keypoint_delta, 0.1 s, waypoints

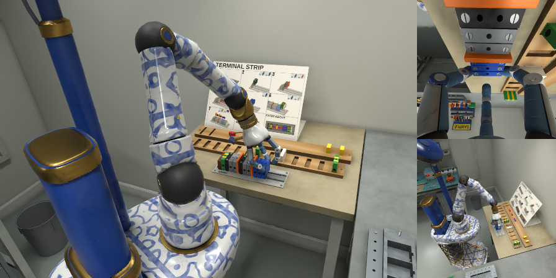R 150 613 841, 39 90 -20, 78 -21 59, 43, tips 0 -34 147, 31 20 147, -16 9 142. Base. Camera 675, -5 51 86, 100 9 0

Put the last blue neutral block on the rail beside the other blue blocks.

R500500500496501497503499503t500499500i501500500m499501500 B500500500
